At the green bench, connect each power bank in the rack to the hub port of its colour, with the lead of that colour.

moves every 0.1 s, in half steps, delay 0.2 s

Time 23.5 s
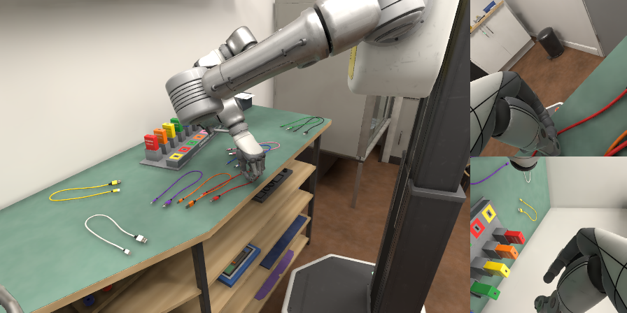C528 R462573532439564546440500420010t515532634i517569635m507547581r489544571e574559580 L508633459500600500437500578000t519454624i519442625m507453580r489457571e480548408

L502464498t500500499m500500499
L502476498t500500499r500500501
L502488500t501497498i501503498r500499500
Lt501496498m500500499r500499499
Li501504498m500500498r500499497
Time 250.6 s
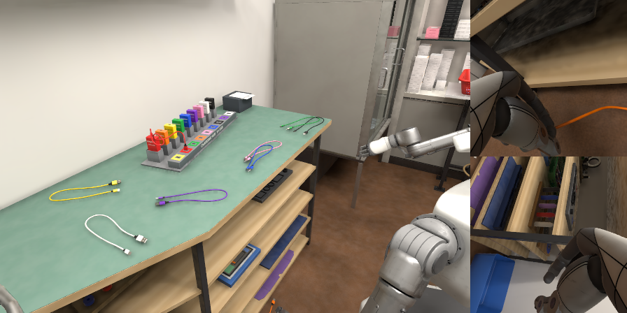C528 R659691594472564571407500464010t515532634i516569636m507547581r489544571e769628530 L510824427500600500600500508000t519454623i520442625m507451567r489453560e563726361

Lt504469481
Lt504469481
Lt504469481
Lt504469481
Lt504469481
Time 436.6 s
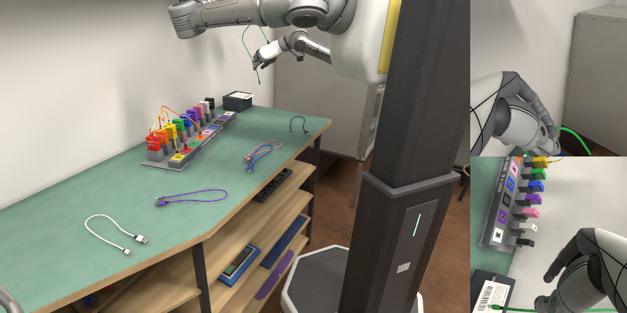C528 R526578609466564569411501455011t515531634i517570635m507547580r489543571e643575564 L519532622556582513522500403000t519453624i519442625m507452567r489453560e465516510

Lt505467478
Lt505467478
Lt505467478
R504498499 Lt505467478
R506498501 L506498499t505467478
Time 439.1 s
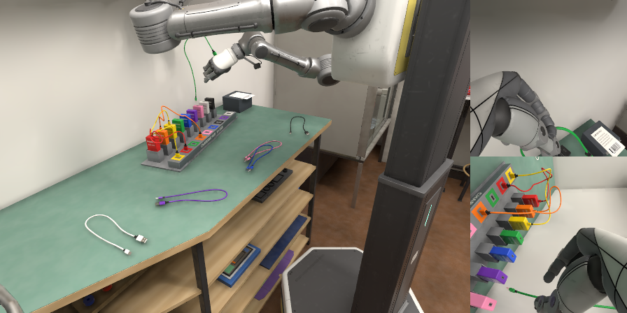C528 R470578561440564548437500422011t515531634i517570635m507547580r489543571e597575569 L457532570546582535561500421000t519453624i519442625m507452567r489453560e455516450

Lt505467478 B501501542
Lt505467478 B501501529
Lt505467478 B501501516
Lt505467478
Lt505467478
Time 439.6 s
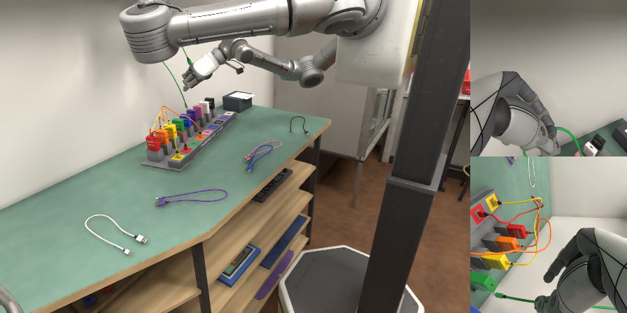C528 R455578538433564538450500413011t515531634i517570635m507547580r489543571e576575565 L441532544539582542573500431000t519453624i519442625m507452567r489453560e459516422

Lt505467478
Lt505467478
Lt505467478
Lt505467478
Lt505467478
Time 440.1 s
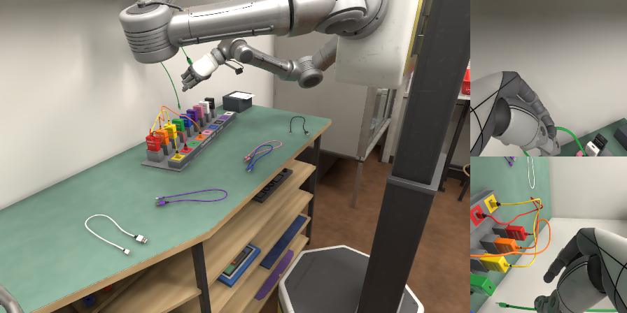C528 R454578537433564537451500413011t515531634i517570635m507547580r489543571e575575565 L440532543539582542573500432000t519453624i519442625m507452567r489453560e459516420

Lt505467478
Lt505467478
Lt505467478
Lt505467478
Lt505467478
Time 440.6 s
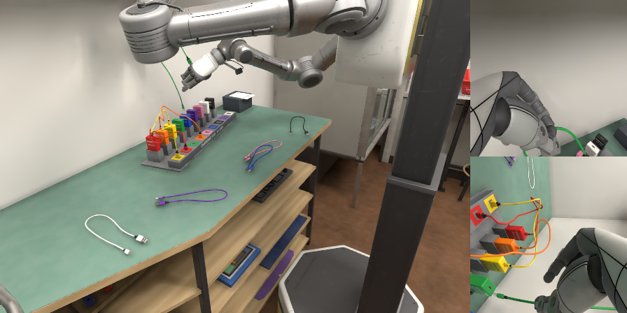C528 R454578537433564537451500413011t515531634i517570635m507547580r489543571e575575565 L440532543539582542573500432000t519453624i519442625m507452567r489453560e459516420

Lt505467478
Lt505467478
Lt505467478
Lt505467478
Lt505467478
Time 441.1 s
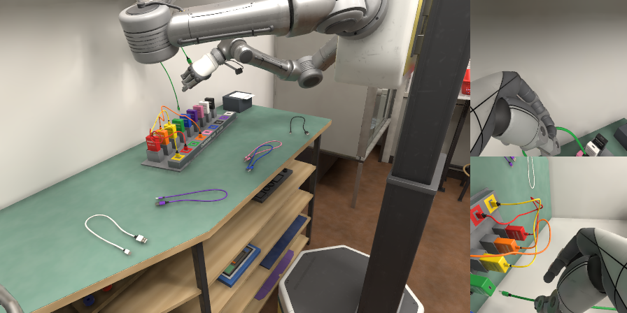C528 R454578537433564537451500413011t515531634i517570635m507547580r489543571e575575565 L440532543539582542573500432000t519453624i519442625m507452567r489453560e459516420

Lt505467478
Lt505467478
Lt505467478
Lt505467478
Lt505467478
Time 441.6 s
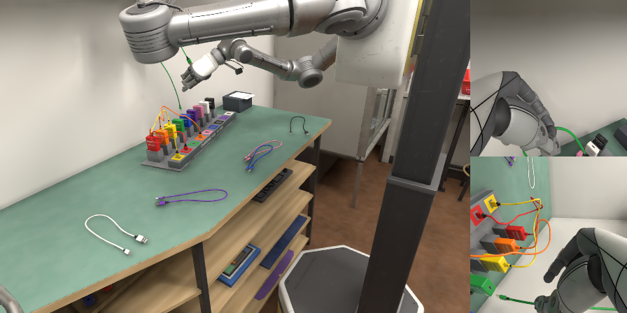C528 R454578537433564537451500413011t515531634i517570635m507547580r489543571e575575565 L440532543539582542573500432000t519453624i519442625m507452567r489453560e459516420

Lt505467478
Lt505467478
Lt505467478
Lt505467478
Lt505467478
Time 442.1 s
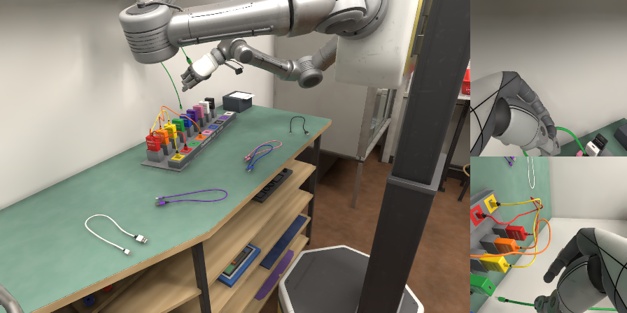C528 R454578537433564537451500413011t515531634i517570635m507547580r489543571e575575565 L440532543539582542573500432000t519453624i519442625m507452567r489453560e459516420

Lt505467478
Lt505467478
Re497508484 Lt505467478
Re497524456 Lt505467478
Re496532438 Lt505467478
Re493530432 Lt505467478
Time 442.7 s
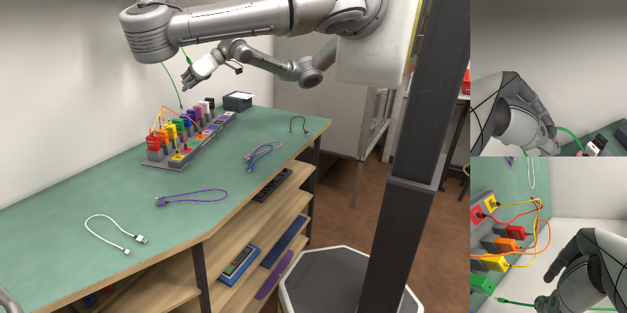C528 R454577537433564537451500413011t515531634i517570635m507547580r489543571e575576564 L440532543539582542573500432000t519453624i519442625m507452567r489453560e459516420

Re494520448 Lt505467478
Lt505467478
Lt505467478
Lt505467478
Lt505467478
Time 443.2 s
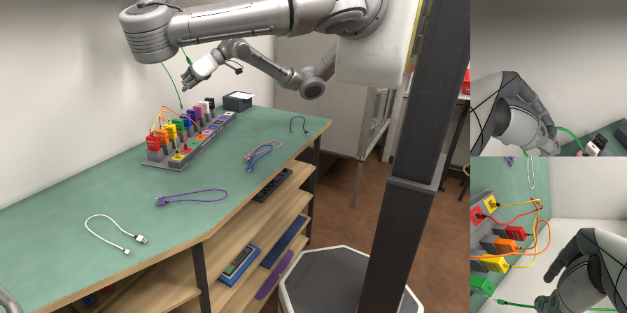C528 R454578536433564537452500413011t515531634i517570635m507547580r489543571e574582550 L440532543539582542573500432000t519453624i519442625m507452567r489453560e459516420

Lt505467478
Lt505467478
Lt505467478
Lt505467478
Lt505467478
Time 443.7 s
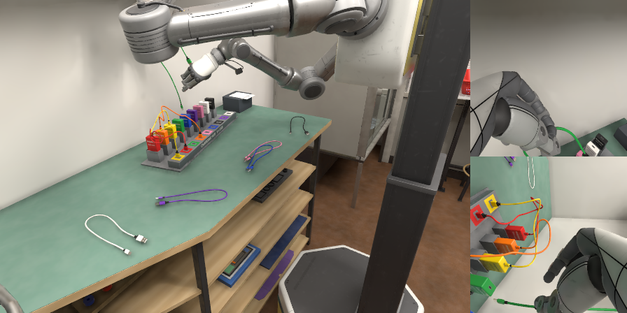C528 R454578536433564537451500413011t515531634i517570635m507547580r489543571e574582550 L440532543539582542573500432000t519453624i519442625m507452567r489453560e459516420

Lt505467478
R502504502 Lt505467478
R501514506502498500500e500494514 Lt505467478
R498528512504496497500e504486536 Lt505467478
R495546519504496497500e505478554 Lt505467478
R491556522503496495500e504470562 Lt505467478
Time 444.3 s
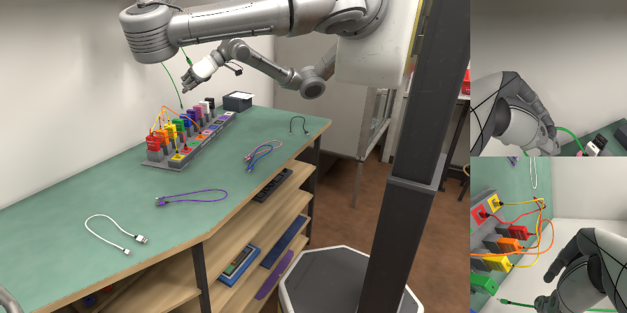C528 R453580537433564537452501412011t515531634i517570635m507547580r489543571e575582552 L440532543539582542573500432000t519453624i519442625m507452567r489453560e459516420

R488556524503494495500e499468555 Lt505467478
R485546523504496497500e491474532 Lt505467478
R481532517e486484510 Lt505467478
R482518513500498500500 Lt505467478
R487510508500498500500 Lt505467478
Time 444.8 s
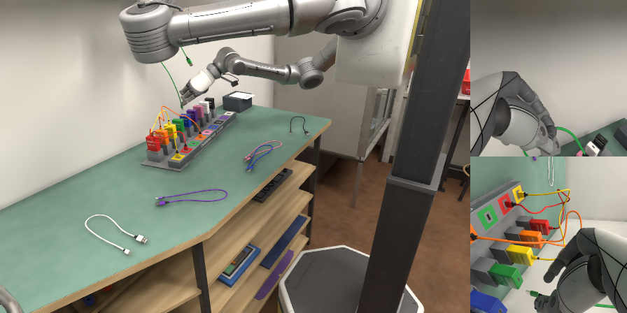C528 R449594543434565538455506411011t515531634i517570635m507547580r489543571e576576564 L440532543539582542573500432000t519453624i519442625m507452567r489453560e459516420

R493504507e489484510 Lt505467478
Lt505467478
Lt505467478
Lt505467478
Lt505467478
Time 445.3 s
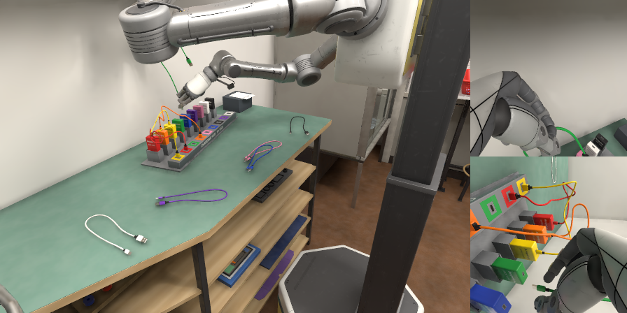C528 R446597545434565537456507411011t515531634i517570635m507547580r489543571e573573566 L440532543539582542573500432000t519453624i519442625m507452567r489453560e459516420

Lt505467478
Lt505467478
R502498498 Lt505467478
Lt505467478
Lt505467478
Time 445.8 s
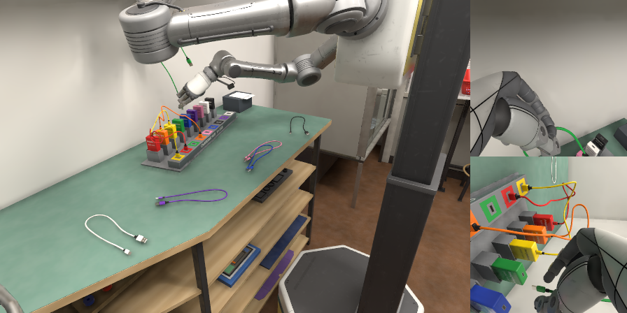C528 R446597545434565537456506410011t515531634i517570635m507547580r489543571e573573566 L440532543539582542573500432000t519453624i519442625m507452567r489453560e459516420

Lt505467478
Lt505467478
Lt505467478
R500498500500500498500 Lt505467478
R496500501499500496500 Lt505467478
R494500503499500494500 Lt505467478
R496500503499500494500 Lt505467478
R500500502 Lt505467478
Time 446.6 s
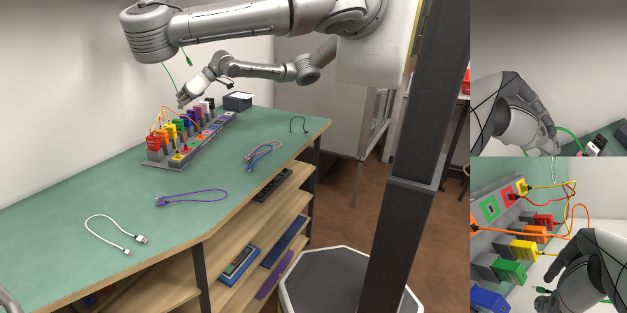C528 R445597545435566537456507410011t515531634i517570635m507547580r489543571e572572566 L440532543539582542573500432000t519453624i519442625m507452567r489453560e459516420

Lt505467478
Lt505467478
Lt505467478
R502498500 Lt505467478
Lt505467478
Lt505467478
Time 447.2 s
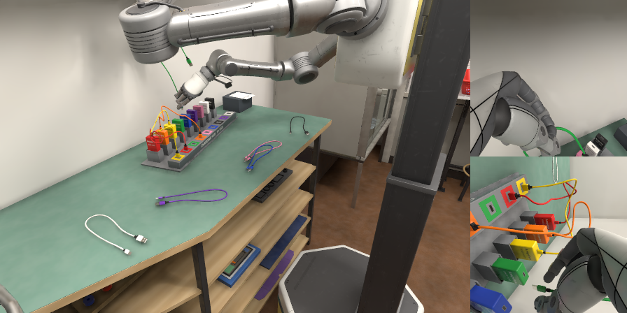C528 R444597545437568537456508410011t515531634i517570635m507547580r489543571e570571566 L440532543539582542573500432000t519453624i519442625m507452567r489453560e459516420

R504498501t501502500i500499500 Lt505467478
Rt501505500i500496500 Lt505467478
Rt501505500 Lt505467478
Rt501505500i500495500 Lt505467478
Rt501505500i501495500 Lt505467478
Rt501505500i501495500 Lt505467478
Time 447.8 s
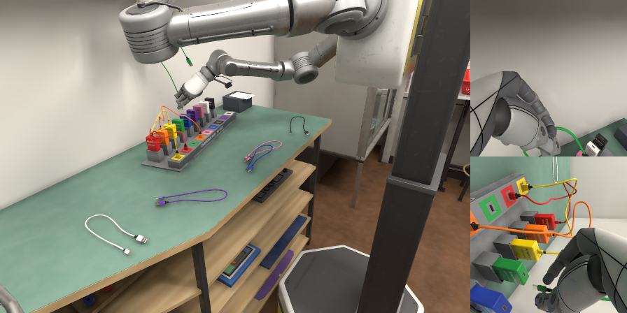C528 R444597545437568537456508410004t516536634i517566635m507547580r489543571e570571566 L440532543539582542573500432000t519453624i519442625m507452567r489453560e459516420

Rt501504500i501495500 Lt505467478
Rt501505500i500495500 Lt505467478
Rt500501500i500498500 Lt505467478
Rt501515494i502486494m500500499r500500499 Lt505467478
Rt503528487i505473486m500500496r500500497 Lt505467478
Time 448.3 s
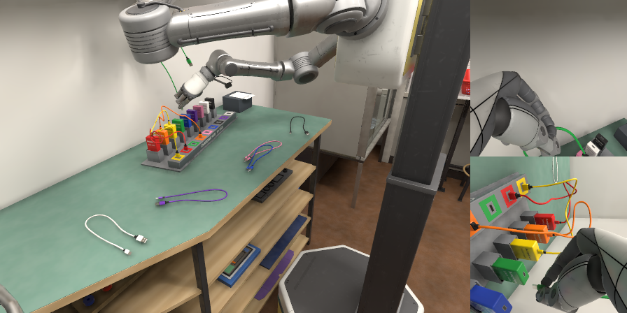C528 R444597545437568537456508410000t517541635i517561636m507547580r489543571e570571566 L440532543539582542573500432000t519453624i519442625m507452567r489453560e459516420

Rt505537479i508465478 Lt505467478
Rt504536480i507465479m500500497r500500497 Lt505467478
R502498500500500498500t504536481m500500497r500500497 L502500500t505467478
R498500498497500494500t504535481m500500497r500500497 L500502498t505467478
R493506495492498491500t504535481m500500497r500500497 L497506494t505467478
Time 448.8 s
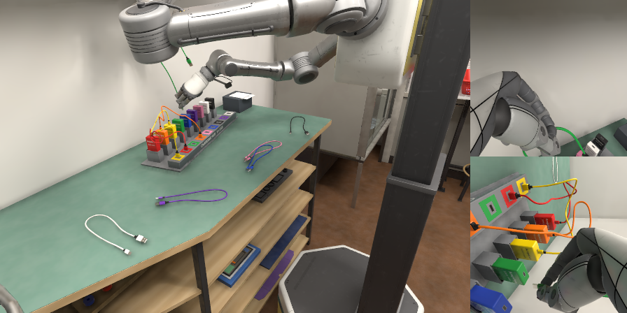C528 R444598545437568537456508410000t517544634i518559635m507547576r490543567e570571566 L440532543539582542573500432000t519453624i519442625m507452567r489453560e459516420

R491510493488496486500t504536481m500500497r500501497 L495510493t505467478
R489510492485496482500t504536481m500500497r500501497 L490514491t505467478
R487512492485496480500t504535481m500500497 L488514490t505467478
R487510492485496482500t504535481m500500497r500501498 L490512489t505467478
R489508494488496486500t504536481m500501497 L492510491t505467478
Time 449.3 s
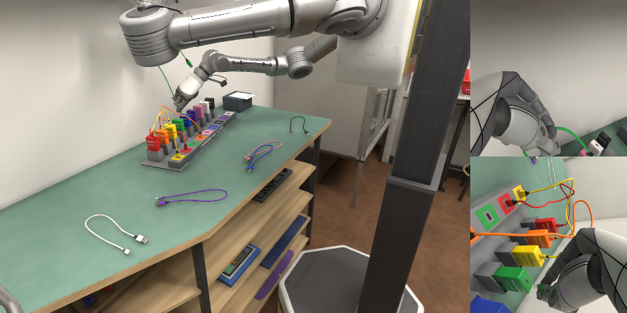C528 R441601543445579528459504409000t517544634i518559635m507548571r490544562e564565566 L437535541539582542573500432000t519453624i519442625m507452567r489453560e459517419

R493504495490498489500t504536481r499502499 L495506495t505467478
R497502496493498493500t504535481 L500504498t505467478
Rt504535481 L502500500t505467478
R504498501500500498500t504535481 Lt505467478
Rt504536481 Lt505467478
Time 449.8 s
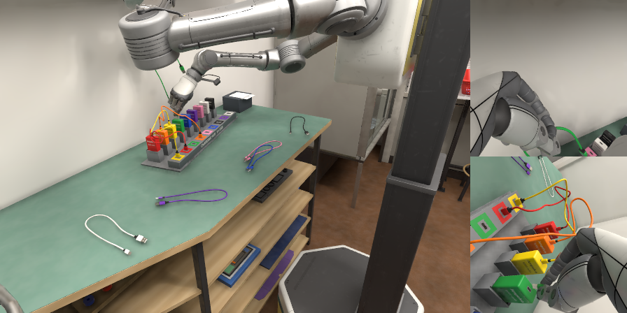C528 R438603541453586519462500407000t517544634i518559635m507549568r489546560e557559563 L435538540539582542573500432000t519453624i519442625m507452567r489453560e459518417

Rt504535481 L504498499t505467478
Rt504535481i507465479 Lt505467478
Rt504535481 Lt505467478
R502502502494498501500t504535481 L504500501t505467478
R503510506480496503500t504535481 L504506501t505467478
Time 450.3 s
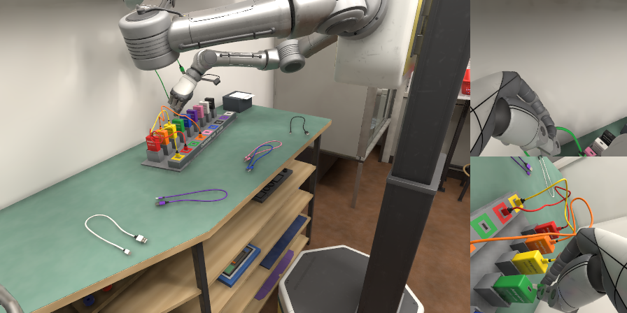C528 R439604541454587519462500408000t517544634i518559635m507549568r489546560e556558563 L435538540539582542573500432000t519453624i519442625m507452567r489453560e459518417

R503510508478496504500t504535481 L502508502t505467478
R501506506t504535481 L501504504t505467478
R498502502t504535481 L500500502t505467478
R498498500t504535481 L500498500t505467478
R498498500t504535481 L500498500t505467478
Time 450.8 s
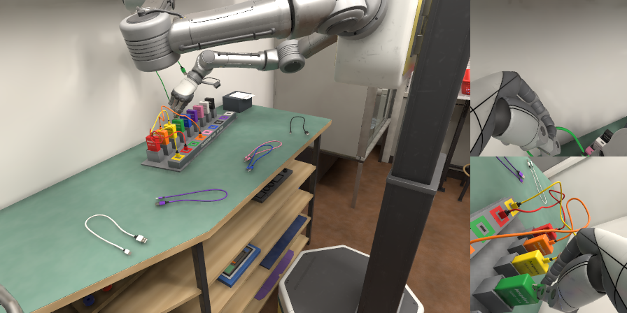C528 R438606542452587508464489407000t517544634i518559635m507549568r489546560e556558563 L434539540539582542573500432000t519453624i519442625m507452567r489453560e459519418

R498498500t504535481 L501498504t505467478
R500498502501500506500t504535481 Lt505467478
R502500502504498512500t504535481 L502498502t505467478
R506500499507496519500t504535481 Lt505467478
R512502496511498529500t504535481 L506498499t505467478
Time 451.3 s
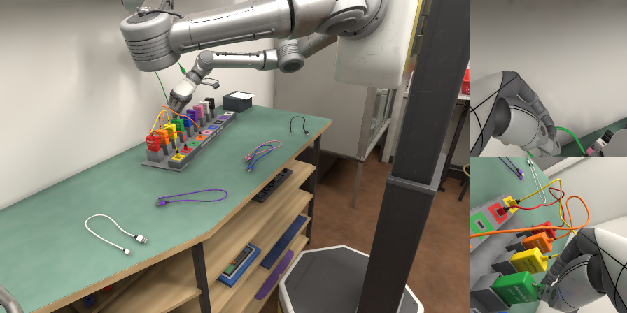C528 R437606543450586509465489407000t517544634i518559635m507549568r489546560e555558562 L433540540539582542573500432000t519453624i519442625m507452567r489453560e459519418

R513504496514500534500t504535481 L508498499t505467478
R516506497513500532500t504535481 L508500499t505467478
R512508498508496523500t504535481 L508502499t505467478
R508510499504488512500t504535481 L506502499t505467478
R504510501t504535481 L502502500t505467478
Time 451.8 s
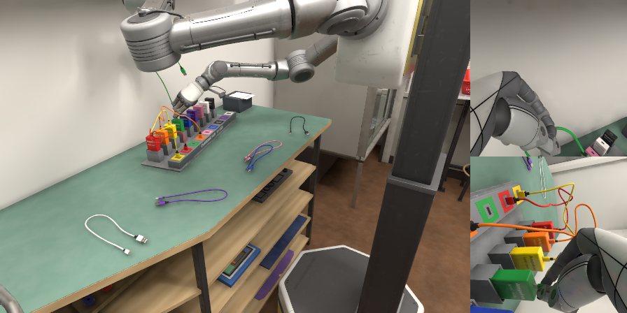C528 R438606542431571516469490406000t517544634i518559635m507549568r489546560e566569563 L434540540539582542573500432000t519453624i519442625m507452567r489453560e459520418

R504510499500502502500t504535481 L502504500t505467478
R504510497500508502500t504535481 Lt505467478
Rt504535481 L504500501t505467478
Rt504535481 Lt505467478
Rt504535481 Lt505467478
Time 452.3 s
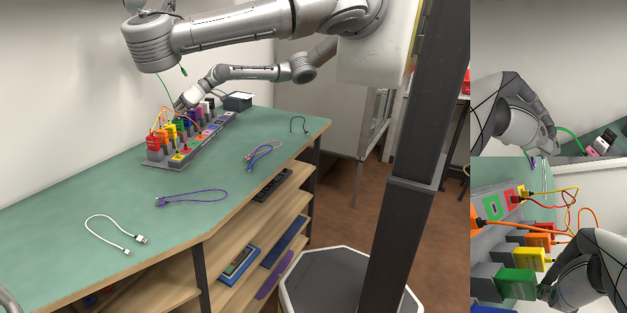C528 R438607542426566516471490405000t517544634i518559635m507549568r489546560e568570564 L435541540539582542573500432000t519453624i519442625m507452567r489453560e460520417

Rt504535481 Lt505467478
Rt504535481 Lt505467478
Rt503535481 Lt505467478
Rt503535481 L502498498t505467478
Rt503535481 Lt505467478
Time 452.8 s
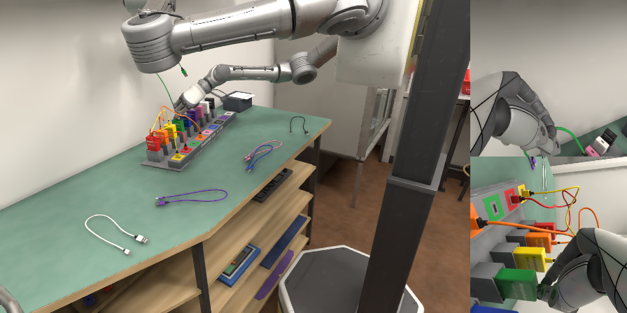C528 R438607542426566516471490405000t517544634i518559635m507549568r489546560e568571563 L435541540539582542573500432000t519453624i519442625m507452567r489453560e460520418

Rt503535481 Lt505467478
Rt503535481 L502498502t505467478
Rt503535481 Lt505467478
Rt503535481 Lt505467478
R504510501495496497500t503535481 Lt505467478
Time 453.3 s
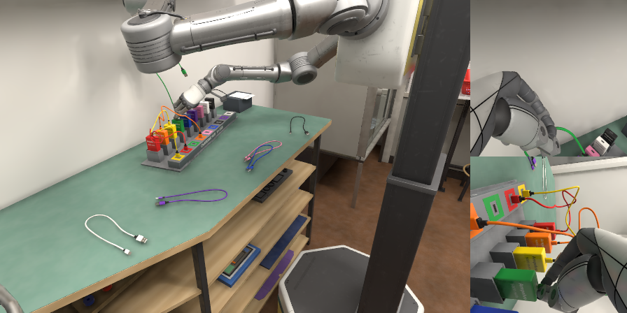C528 R438607542426566516471490405000t517544634i518559635m507549568r489546560e568571563 L435541540539582542573500432000t519453624i519442625m507452567r489453560e460520417

R505512503493494495500t503535481 Lt505467478
R505512503495494497500t503535481 Lt505467478
R504514501496496499500t503535481 Lt505467478
Rt503535481 Lt505467478
R502514500t503535482 Lt505467478
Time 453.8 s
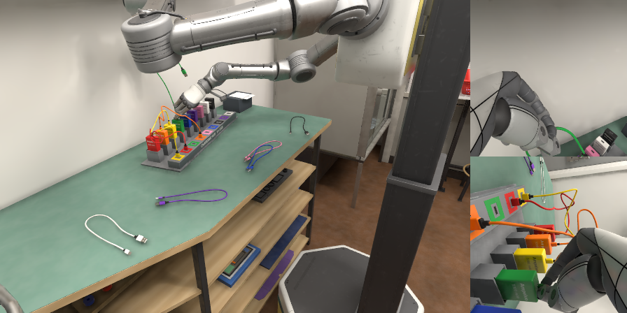C528 R439608542426567511474488404000t517544634i518559635m507549568r489546560e567569565 L435541540539582542573500432000t519453624i519442625m507452567r489453560e460520418

R502514500499500496500t503535482 Lt505467478
Rt503535482 Lt505467478
Rt503535482 Lt505467478
Rt504536481 Lt505467478
Rt504536481 Lt505467478
Rt504536481 Lt505467478
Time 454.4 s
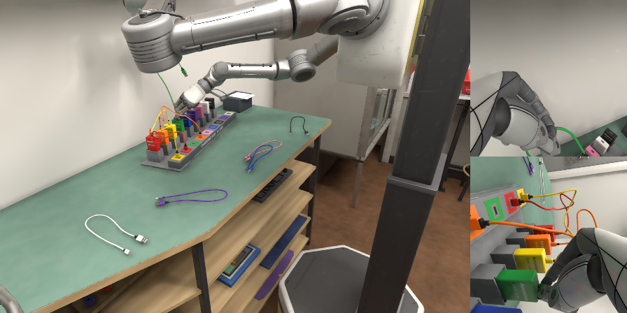C528 R439608542427567511474487404000t517544634i518559635m507549568r489546560e567569565 L435541540539582542573500432000t519453624i519442625m507452567r489453560e460520418

Rt504535481 L500500502t505467478
Rt504535481 Lt505467478
Rt504536481 Lt505467478
Rt504536481 Lt505467478
Rt504536481 Lt505467478
Rt504535481 Lt505467478
R504518499t504535481 Lt505467478
R504520499498500498500t504536481 Lt505467478
R504522499t504536481 Lt505467478
R504522499497498496500t504535481 Lt505467478
Rt504535481 Lt505467478
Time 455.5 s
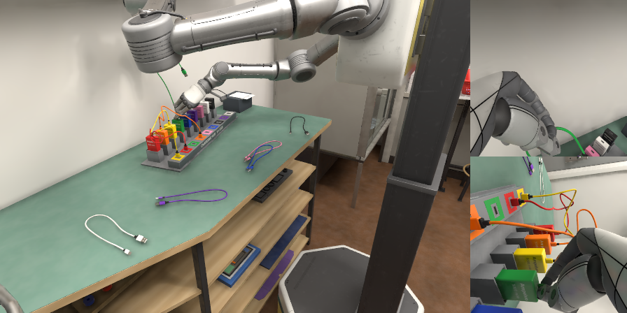C528 R439608542426567511474487404000t518544633i518559635m507549568r489546560e567569565 L435541540539582542573500432000t519453624i519442625m507452567r489453560e460520418

Rt504536481 Lt505467478
Rt504535481 Lt505467478
Rt504535481 Lt505467478
R504518497499502496500t504535481 Lt505467478
R503510495502502498500t504535481 Lt505467478
R503504495504502499500t502519492i504481492 Lt505467478
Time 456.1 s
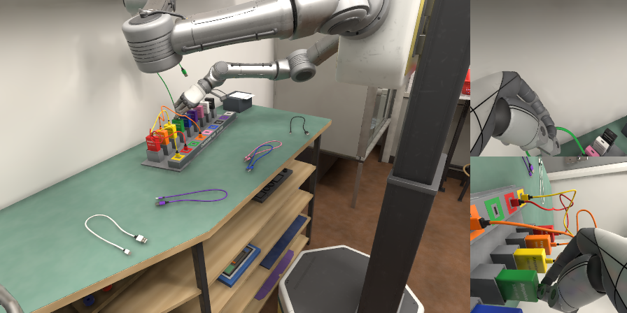C528 R439608542426567510475487404000t518544633i518559635m507549568r489546560e567568565 L435541540539582542573500432000t519453624i519442625m507452567r489453560e460521418

R504498497504502499500t500501500i500500501 L502498500t505467478
R506498497t500499500i496500500 Lt505467478
Ri492501499 Lt505467478
Rt500500499i498500498 Lt505467478
R504498499500502500500t500500499i499501499 Lt505467478
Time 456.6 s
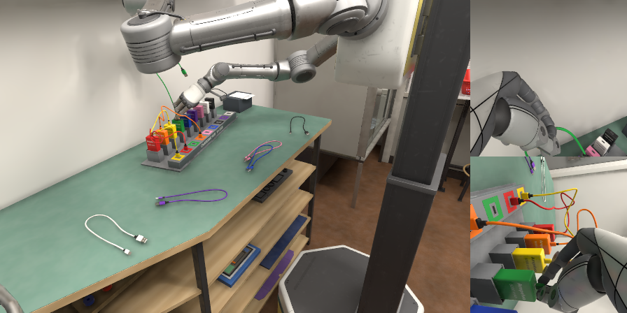C528 R439607542427567513473490404000t517542634i520561636m507549568r489546560e568569565 L434541540539582542573500432000t519453624i519442625m507452567r489453560e460520418

Rt499496500i499505500m500500501 Lt505467478
Rt498490500i498510500m500500502r500498505 L504498499t505467478
Ri499508500m500499508r501497507 Lt505467478
Ri499504500m500499505r501497507 Lt505467478
Rt500499501m500499507r500499506 Lt505467478
